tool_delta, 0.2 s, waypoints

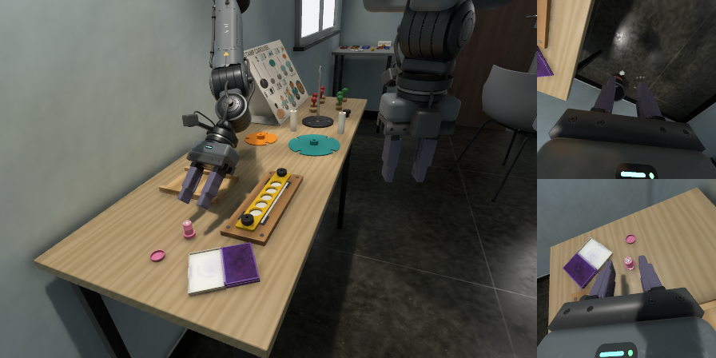R -163 334 495, -38 63 -68, -85 6 52, 42. L 211 242 421, 0 100 0, 100 0 -6, 38. Base. Camera 408, -2 51 86, 100 4 0

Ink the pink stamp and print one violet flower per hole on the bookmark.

R502501503500503491500 L500500500500500500500 B500500500
